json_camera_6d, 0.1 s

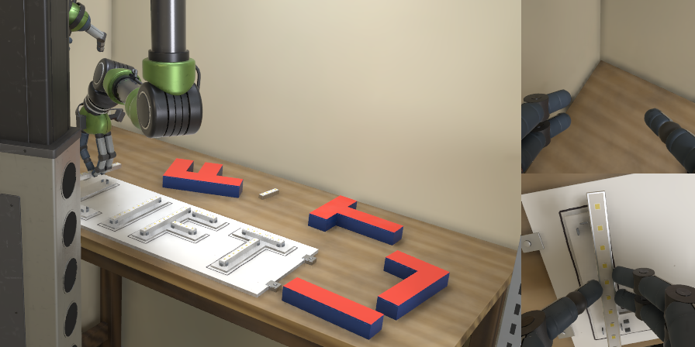R -383 -13 1891, -4 94 33, 80 23 -56, 8, tips 0 -13 145, 12 12 147, -12 12 146. L -434 -315 2001, 6 40 91, 98 13 -12, 66, tips 0 42 146, 12 -41 146, -12 -41 146. Base. Camera 796, 7 -92 -38
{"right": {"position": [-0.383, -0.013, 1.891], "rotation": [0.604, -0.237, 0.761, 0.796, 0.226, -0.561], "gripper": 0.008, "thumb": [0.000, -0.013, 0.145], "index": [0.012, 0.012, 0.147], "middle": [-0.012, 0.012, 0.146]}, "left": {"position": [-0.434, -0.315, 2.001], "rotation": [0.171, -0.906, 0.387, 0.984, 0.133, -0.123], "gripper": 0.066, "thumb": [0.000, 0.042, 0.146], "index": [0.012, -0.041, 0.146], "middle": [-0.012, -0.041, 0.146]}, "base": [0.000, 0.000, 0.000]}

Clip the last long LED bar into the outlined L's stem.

{"right": {"position": [-0.409, 0.012, 1.887], "rotation": [0.535, -0.253, 0.806, 0.844, 0.208, -0.494], "gripper": 0.000, "thumb": [0.000, 0.002, 0.138], "index": [0.012, -0.002, 0.141], "middle": [-0.012, -0.001, 0.140]}, "left": {"position": [-0.434, -0.315, 2.001], "rotation": [0.171, -0.906, 0.387, 0.983, 0.133, -0.123], "gripper": 0.067, "thumb": [0.000, 0.042, 0.146], "index": [0.012, -0.041, 0.147], "middle": [-0.012, -0.041, 0.147]}, "base": [0.000, 0.000, 0.000]}
